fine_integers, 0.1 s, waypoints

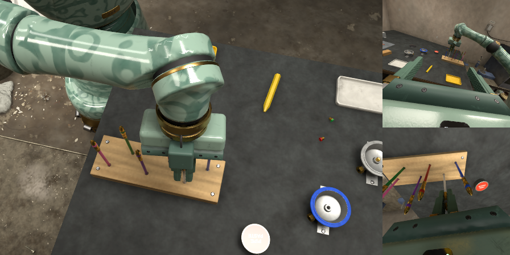R 735 -156 107, 21 -18 -96, 66 75 1, 7. L 455 259 240, 67 -74 -10, -74 -67 6, 110. Camera 861 -239 627, -32 24 -92, 60 80 0
73458,-15647,10715,10218,26861,-1373,703,45521,25899,24031,18319,-7439,16108,11000

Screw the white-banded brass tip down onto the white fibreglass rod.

73133,-15745,10718,15945,24198,-2106,423,45437,25851,24100,18221,-7530,16082,11000
